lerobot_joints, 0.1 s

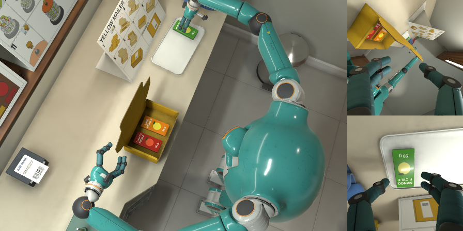R joints 71 74 -64 54 94 -78 -89, 538 -559 896, 9 -1 -100, 11 99 0, 67, tips 0 -43 146, 12 41 147, -12 42 147. L joints 60 53 -20 66 128 -88 153, 549 202 1077, -2 -94 -33, 70 -25 67, 60, tips 0 39 145, 12 -38 146, -12 -38 146. Torso joints 473. Base. Camera 337 452 2390, 5 -34 -94, -92 -38 9
{"right_j1.pos": 70.5, "right_j2.pos": 74.2, "right_j3.pos": -63.9, "right_j4.pos": 53.5, "right_j5.pos": 93.9, "right_j6.pos": -77.5, "right_j7.pos": -89.0, "right_grip.pos": 53, "right_thumb_x.pos": 0.0, "right_thumb_y.pos": -42.8, "right_thumb_z.pos": 145.6, "right_index_x.pos": 11.5, "right_index_y.pos": 41.5, "right_index_z.pos": 146.5, "right_middle_x.pos": -11.5, "right_middle_y.pos": 41.7, "right_middle_z.pos": 146.6, "left_j1.pos": 60.1, "left_j2.pos": 53.4, "left_j3.pos": -20.1, "left_j4.pos": 66.2, "left_j5.pos": 127.9, "left_j6.pos": -88.0, "left_j7.pos": 153.3, "left_grip.pos": 47, "left_thumb_x.pos": 0.0, "left_thumb_y.pos": 39.0, "left_thumb_z.pos": 144.9, "left_index_x.pos": 11.5, "left_index_y.pos": -37.9, "left_index_z.pos": 146.3, "left_middle_x.pos": -11.5, "left_middle_y.pos": -37.6, "left_middle_z.pos": 146.5, "t1.pos": 473.1, "forward.pos": 0.0, "left.pos": 0.0, "turn_left.pos": 0.0}

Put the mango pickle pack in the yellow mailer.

{"right_j1.pos": 69.4, "right_j2.pos": 73.2, "right_j3.pos": -63.8, "right_j4.pos": 52.6, "right_j5.pos": 93.6, "right_j6.pos": -76.2, "right_j7.pos": -89.3, "right_grip.pos": 53, "right_thumb_x.pos": 0.0, "right_thumb_y.pos": -42.3, "right_thumb_z.pos": 145.6, "right_index_x.pos": 11.5, "right_index_y.pos": 41.2, "right_index_z.pos": 146.5, "right_middle_x.pos": -11.5, "right_middle_y.pos": 41.4, "right_middle_z.pos": 146.6, "left_j1.pos": 60.2, "left_j2.pos": 53.4, "left_j3.pos": -20.1, "left_j4.pos": 66.2, "left_j5.pos": 127.9, "left_j6.pos": -88.0, "left_j7.pos": 153.3, "left_grip.pos": 47, "left_thumb_x.pos": 0.0, "left_thumb_y.pos": 39.3, "left_thumb_z.pos": 145.0, "left_index_x.pos": 11.5, "left_index_y.pos": -38.2, "left_index_z.pos": 146.3, "left_middle_x.pos": -11.5, "left_middle_y.pos": -38.0, "left_middle_z.pos": 146.5, "t1.pos": 473.0, "forward.pos": -0.2, "left.pos": 0.0, "turn_left.pos": 0.0}
